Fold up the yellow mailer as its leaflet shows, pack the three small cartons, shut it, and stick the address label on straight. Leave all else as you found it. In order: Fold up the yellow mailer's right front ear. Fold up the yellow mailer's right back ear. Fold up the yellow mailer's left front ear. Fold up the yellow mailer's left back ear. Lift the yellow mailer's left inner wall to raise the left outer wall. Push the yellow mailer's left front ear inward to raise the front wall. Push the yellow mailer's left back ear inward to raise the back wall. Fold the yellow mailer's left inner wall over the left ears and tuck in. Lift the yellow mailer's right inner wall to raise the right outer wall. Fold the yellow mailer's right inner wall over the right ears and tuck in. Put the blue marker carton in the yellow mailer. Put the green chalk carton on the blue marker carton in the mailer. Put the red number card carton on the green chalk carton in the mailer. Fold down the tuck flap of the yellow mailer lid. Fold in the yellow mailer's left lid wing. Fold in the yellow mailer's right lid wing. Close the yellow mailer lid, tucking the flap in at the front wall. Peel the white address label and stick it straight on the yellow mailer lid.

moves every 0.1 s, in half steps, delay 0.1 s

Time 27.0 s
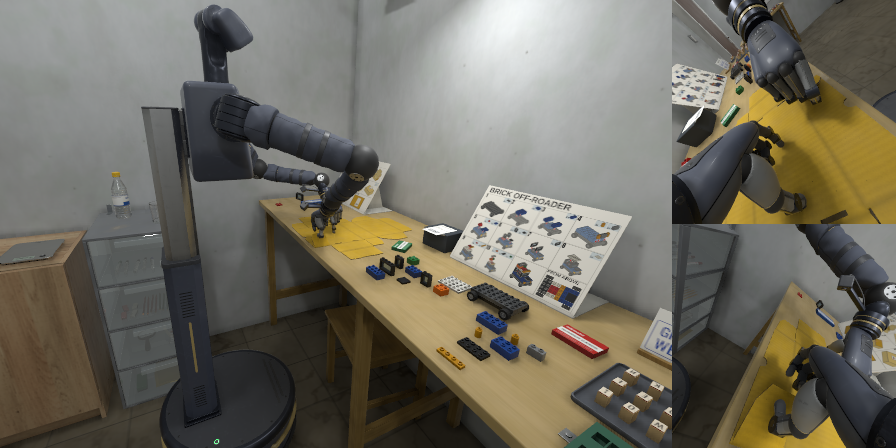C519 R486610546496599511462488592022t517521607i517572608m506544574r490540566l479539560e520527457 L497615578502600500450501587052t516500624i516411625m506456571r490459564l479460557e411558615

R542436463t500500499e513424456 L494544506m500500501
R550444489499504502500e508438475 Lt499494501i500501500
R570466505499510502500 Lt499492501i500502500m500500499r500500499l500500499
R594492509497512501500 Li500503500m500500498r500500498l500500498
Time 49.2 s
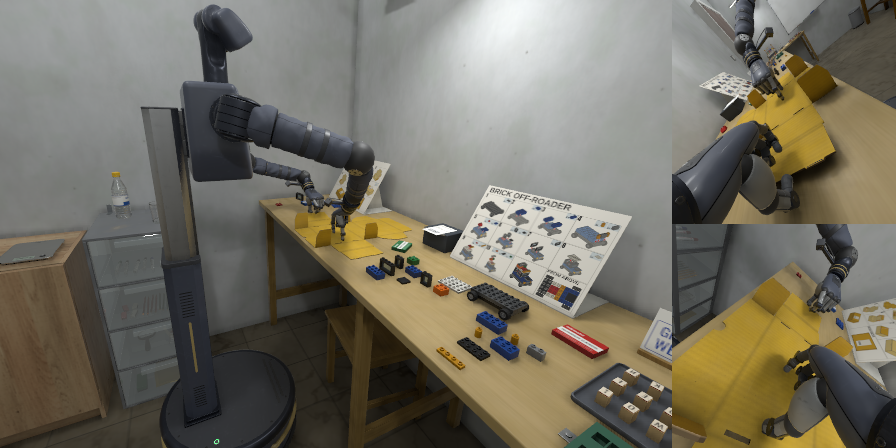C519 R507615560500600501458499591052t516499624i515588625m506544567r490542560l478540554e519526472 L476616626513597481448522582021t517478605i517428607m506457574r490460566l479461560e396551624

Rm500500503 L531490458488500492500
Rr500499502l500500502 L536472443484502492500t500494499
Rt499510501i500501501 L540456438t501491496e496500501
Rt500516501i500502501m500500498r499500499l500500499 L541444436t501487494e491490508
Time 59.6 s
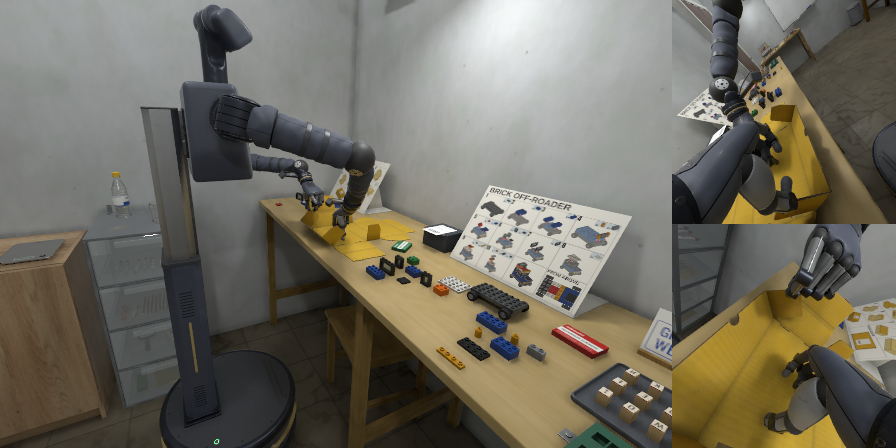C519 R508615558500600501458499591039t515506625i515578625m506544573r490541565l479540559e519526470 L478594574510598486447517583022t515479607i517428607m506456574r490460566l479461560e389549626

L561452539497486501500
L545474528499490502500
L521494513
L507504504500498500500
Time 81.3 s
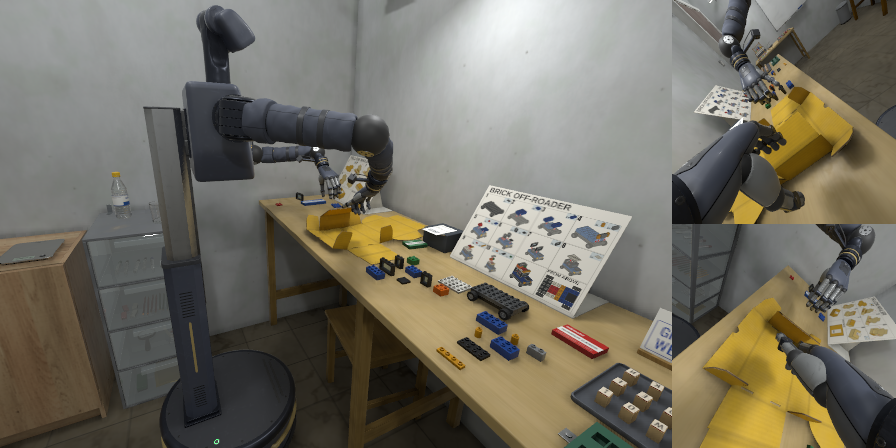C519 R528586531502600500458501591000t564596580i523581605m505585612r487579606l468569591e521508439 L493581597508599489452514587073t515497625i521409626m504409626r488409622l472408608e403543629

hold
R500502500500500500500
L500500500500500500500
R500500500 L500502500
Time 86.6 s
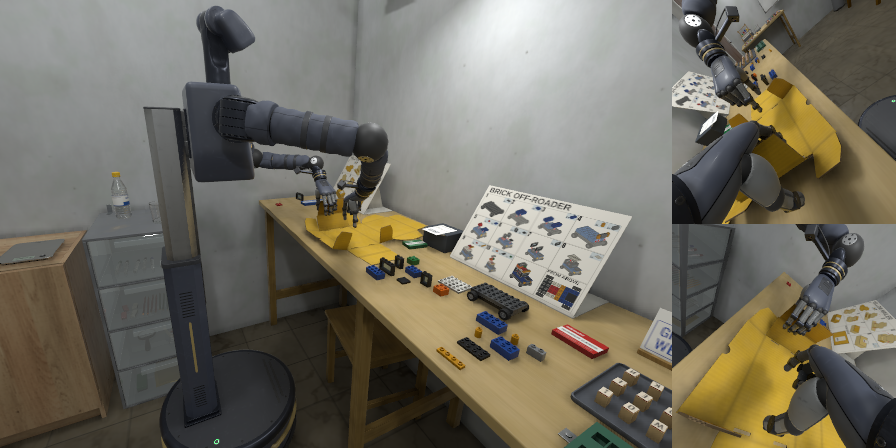C519 R518594542498600503459497591049t515503625i515590625m506544575r490540566l478539560e523513449 L489597586500600499451501587073t515497625i521410626m504409626r488409622l472407608e403547626

hold
L500498500
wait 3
R500498500 L500498500
Re501504496 Le501504503
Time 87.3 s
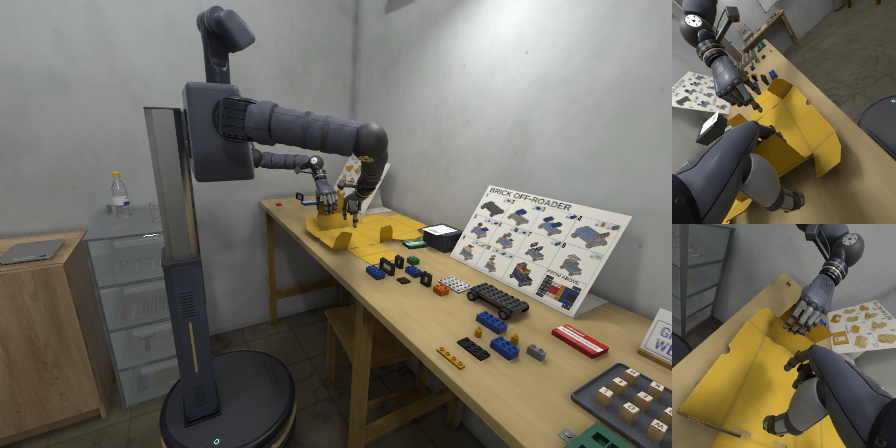C519 R518594542498600503459497591049t515503625i515590625m506544575r490540566l478539560e523513449 L489597586500600499451501587073t515497625i521410626m504409626r488409622l472407608e403547626

Re502508494 Le501512504
Re502512494 Le502520507
Re503512492 Le502522507
Re501514492 Le502522507
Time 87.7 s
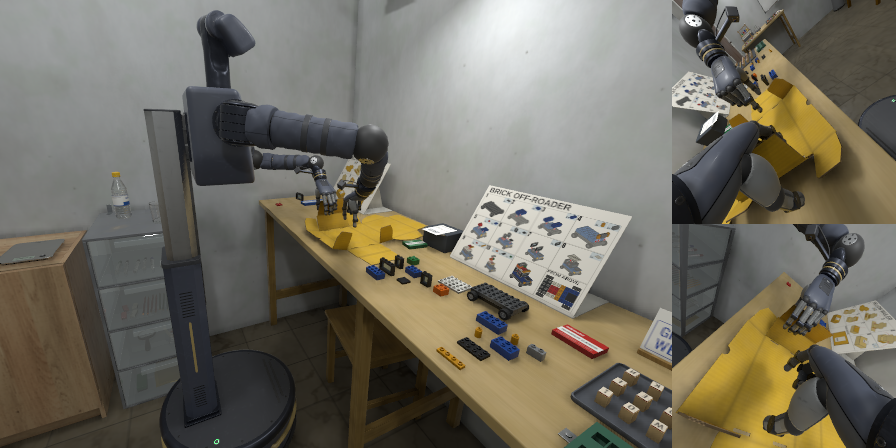C519 R518594542499600503459497591049t515503625i515590625m506544575r490540566l478539560e523514448 L489597586500600499451501587073t515497625i521410626m504409626r488409622l472407608e403549627

R500500500e500512494 Le503518505
Re501510496 L498500499e503514505
hold
hold
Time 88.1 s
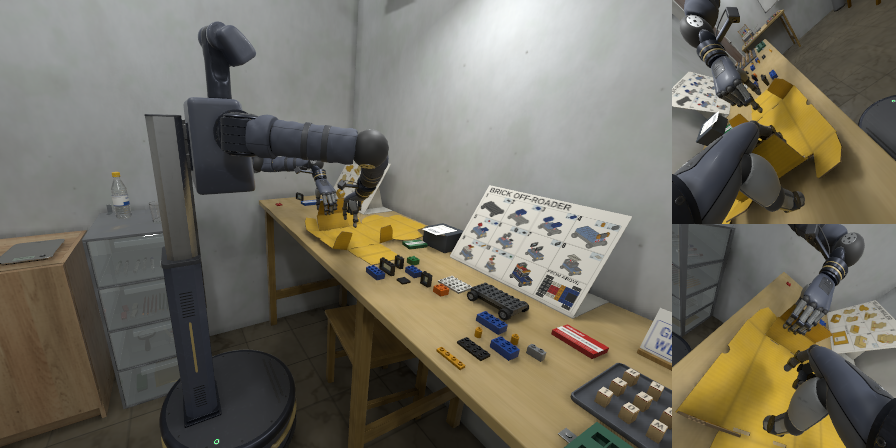C519 R518594542499600503459497591049t515503625i515590625m506544575r490540566l478539560e523517447 L489597586500600499451501587073t515497625i521410626m504409626r488409622l472407608e404553629

hold
hold
R524512529500504500500
R548526556498510499500
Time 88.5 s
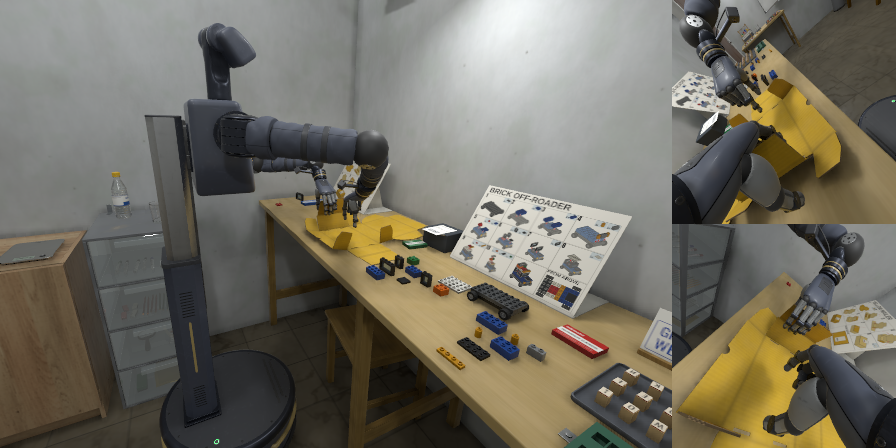C519 R518594542498600503459497591049t515503625i515590625m506544575r490540566l478539560e523517447 L489597586500600499451501587073t515497625i521410626m504409626r488409622l472407608e404553629

R559532570496512499500e501528578
R560530571497512497500e497526579
R559530570499512497500e491528582
R553530567499512497500
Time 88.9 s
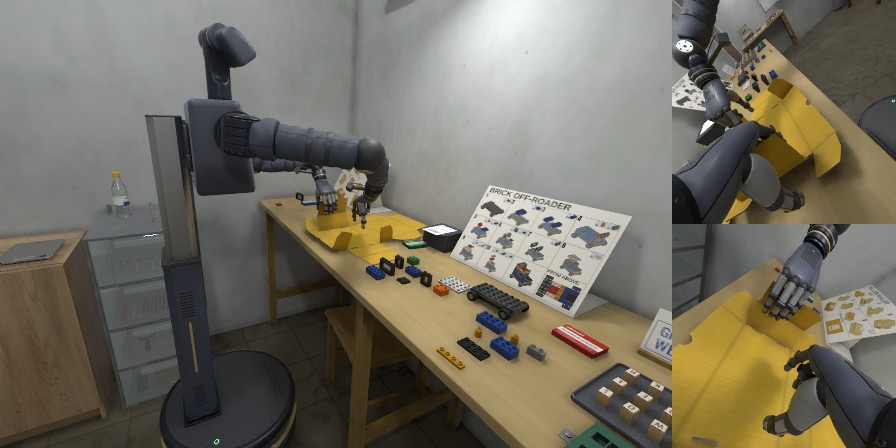C519 R529600556499600501466499594049t515503625i515590625m506544575r490540566l478539560e523523462 L489597586500600499451501587073t515497625i521410626m504409626r488409622l472407608e404553629

R547534562499512497500
R538542555501512498500
R530544548501510498500
R523542537501508498500
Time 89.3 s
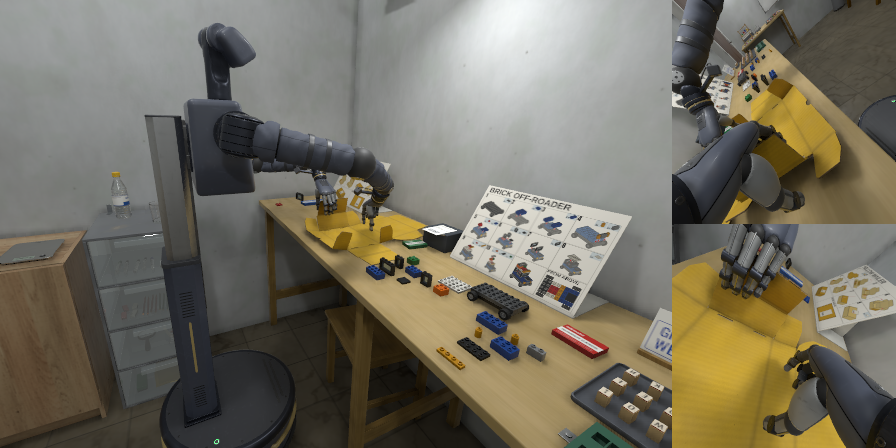C519 R540608569500600500474500597049t515503625i515590625m506544575r490540566l478539560e519531479 L489597586500600499451501587073t515497625i521410626m504409626r488409622l472407608e404553629

R512536521500506500500
R504528506 L500500500
R501518498501500498500 L497498509500498500500
R501514496 L494498523500494500500
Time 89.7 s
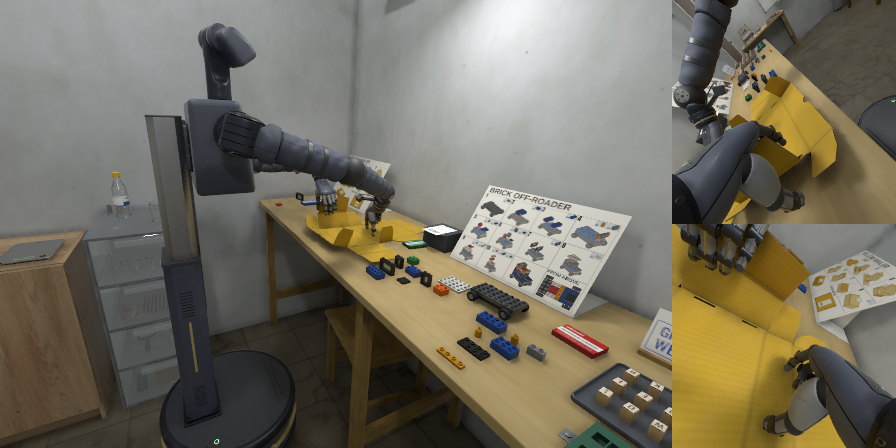C519 R543615574499600500479499598050t515502624i515590625m506544575r490540566l478539560e514538488 L489597586500600499451501587073t515497625i521410626m504409626r488409622l472407608e404553629

R501516498 L492498535502492501500
Rt499501500 L492498544502492501500
L490500547
Ri499501500 L490502543
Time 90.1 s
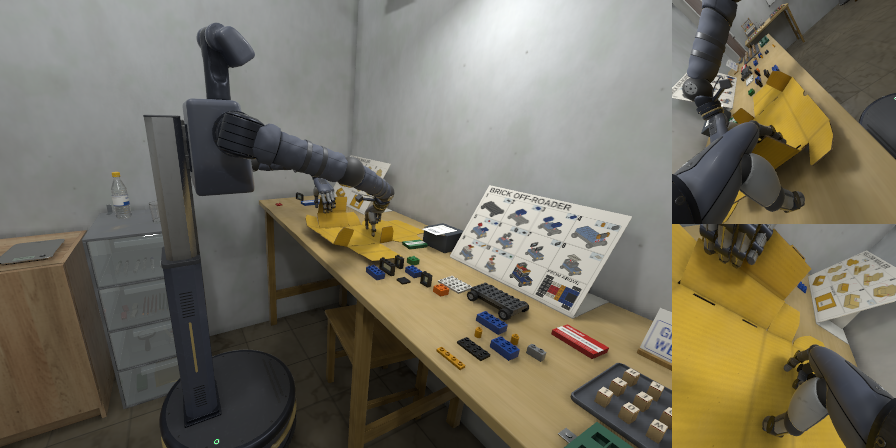C519 R543615575500600500478500598050t516502624i515590625m506544575r490540566l478539560e513538489 L487596592500600500447500585073t515497625i521410626m504409626r488409622l472407608e400551630

Rt498502500 L495502528
hold
Ri499502500
hold
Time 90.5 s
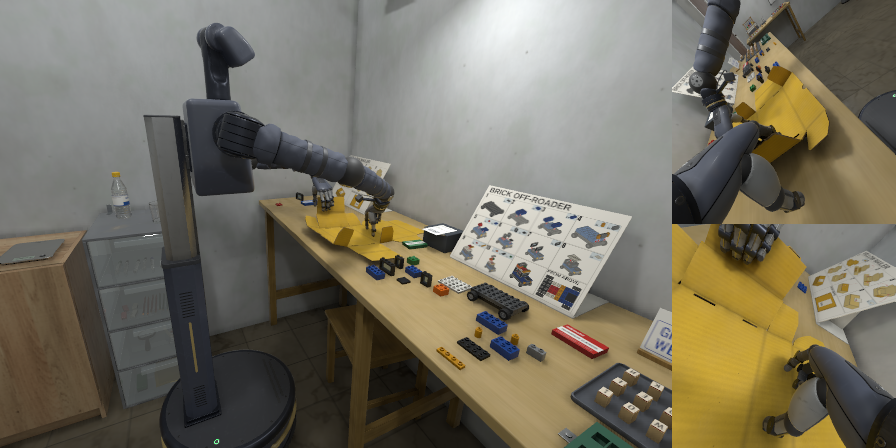C519 R543615575500600500478500598050t516502624i515590625m506544575r490540566l478539560e514538489 L485596598500600500446500584073t515497625i521410626m504409626r488409622l472407608e397550631

hold
Rt498502500
Rt498503500 L505502504
L507504504
hold
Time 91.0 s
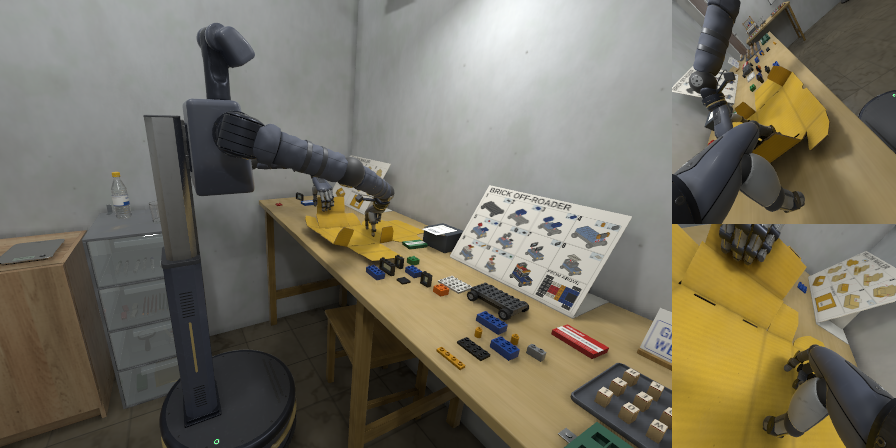C519 R543615574500600501478499598050t515502624i515590625m506544575r490540566l478539560e514538489 L485596598500600500446500584073t515497625i521410626m504409626r488409622l472407608e397550631

hold
hold
L511516498511500510500
L518530496524500517500
Rt498503501i500502501 L520536498528500518500
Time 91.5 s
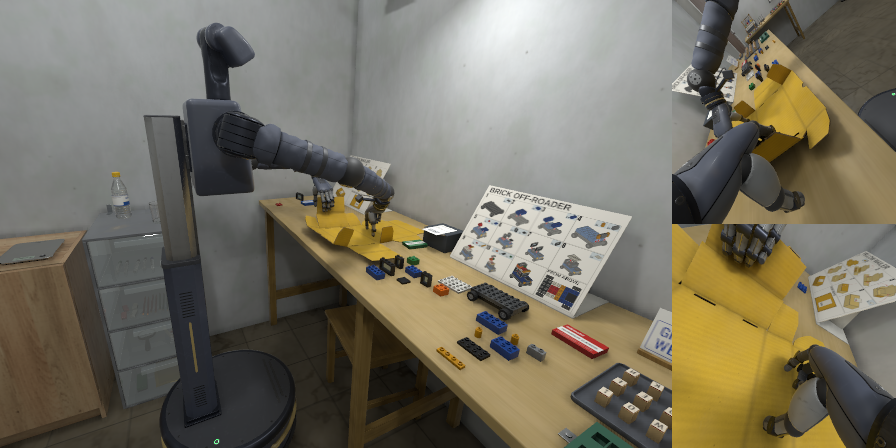C519 R543615574500600501478500598050t515502624i515590625m506544575r490540566l478539560e514538489 L486597598498600503447496584073t515497625i521410626m504409626r488409622l472407608e400551631

R501514496t498504501 L515536505526500517500
R499504497t497504501i500502500 L508532509523500514500
R495492496500498500500t498503500i500503499 L504524508516500510500
R482474490500496500500t500508500i501495500m500500498r500500499l501500499e521468469 L502514507509500505500
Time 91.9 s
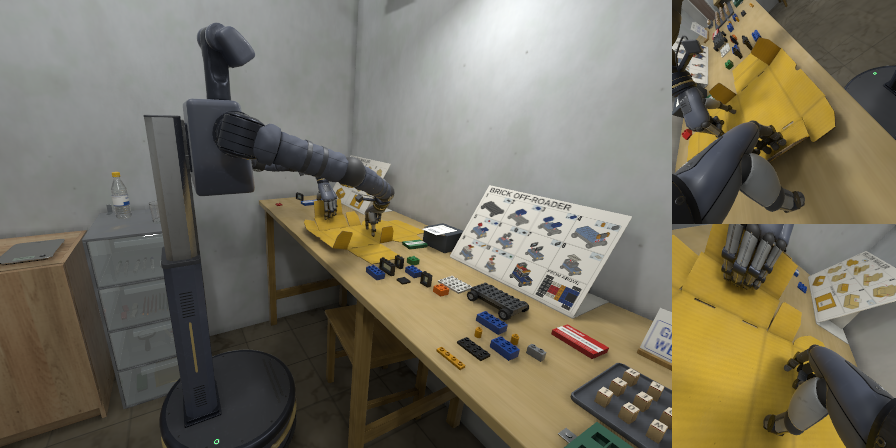C519 R542615574500600500478500598049t515504625i515591626m506544575r490540566l478539560e514538488 L488604599486596522449473582073t515497625i521409626m504409626r488409622l472407608e409551629

R465460478500494500500t502514500i501486501m500500497r500500497l501500497
R439468462500492500500t502516499i501481500m500500497 Lm501500499
R416486448500492500500t501491499i500504499m500500501r500500501l500500501
R407494445502490501500t500486500l500500502e522458436
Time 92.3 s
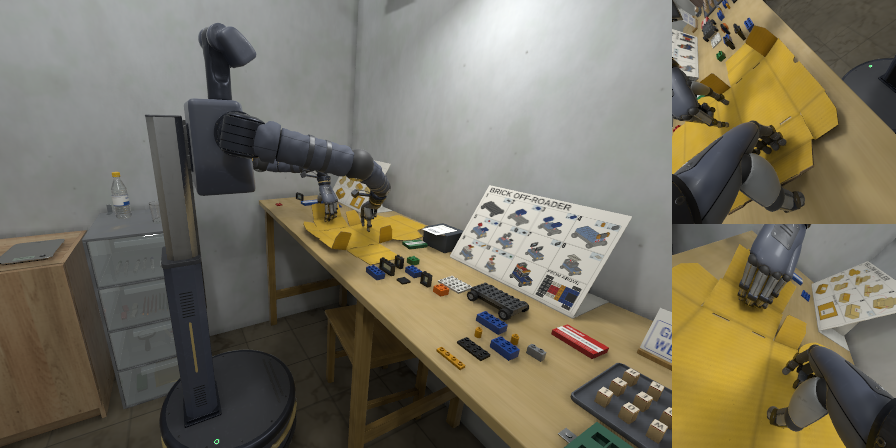C519 R535609570500600500474500597029t515517625i516579626m506544572r490540564l479539557e519530479 L488606600483595526449469580073t515497625i521409626m504409625r488409622l472407608e410551628

R409496446501490503500
R409496446499490502500m500500501 Lm499500501
R407496445499490502500e508454469
R406496447499490502500e506452483
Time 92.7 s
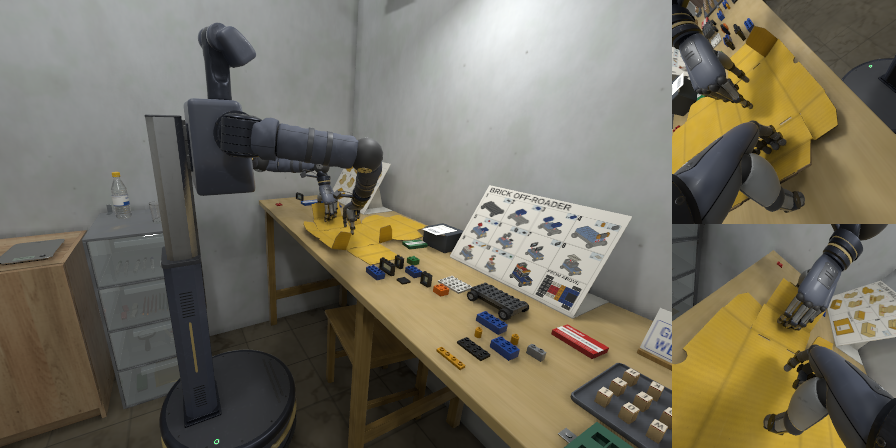C519 R516608558500600501468499595048t515504625i515590625m506544574r490540566l479539559e523522466 L488606600483595526449469580073t515497625i521409626m505409625r488409622l472407608e410551628

R410500448497490501500e503474478 L500500500
R422516455498490499500e501514473
R440532465500490500500
R467538480
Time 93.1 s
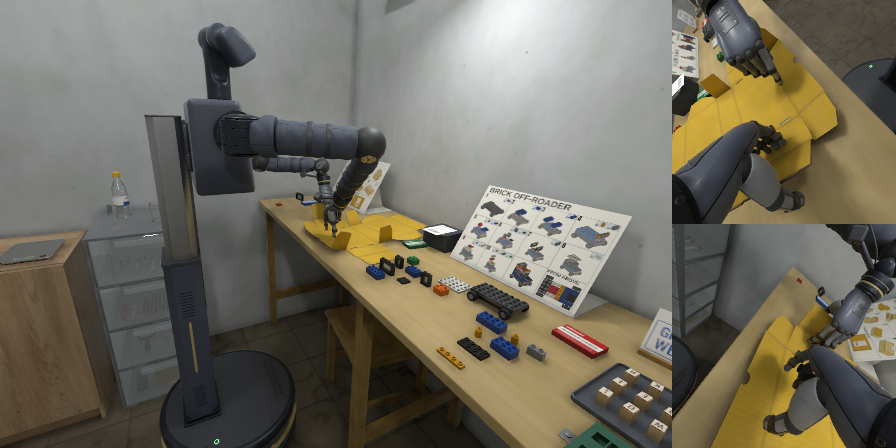C519 R497609547501600500461500592049t515503625i515590625m506544574r490540566l479539559e524517462 L488606600484595526449469580073t515497625i521409626m504409626r488409622l472407608e410551628

R489532494
R498528499 L499506502
R500520500 L499510504
R501516498t500501500 L497518503
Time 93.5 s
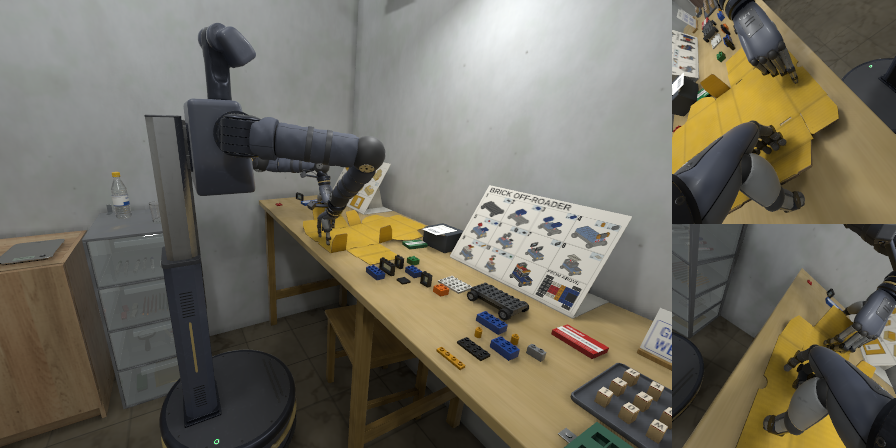C519 R492615545500600501459500591050t515502625i515590625m506544574r490540566l479539559e523522461 L488606600484595526449469580073t515497625i521409626m504409626r488409622l472407608e410552628

L499522504m501500499
L499516504
Rt500502500i500501500
hold
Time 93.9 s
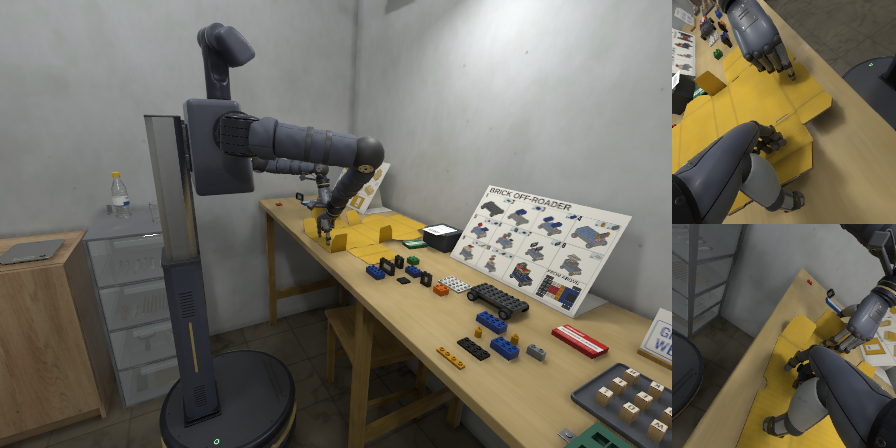C519 R492615545501600500459500591050t515501624i515590625m506544574r490540566l479539559e523522462 L487609601484595526449469580073t515497625i521409626m504410625r488409622l472407608e410553628

Rt500503500 L502502501i501500500
R503512497 L502498501m499500501
R511490498 L505480497498502499500
R524468498499498502500t500503501i500501501 L509458492493502496500
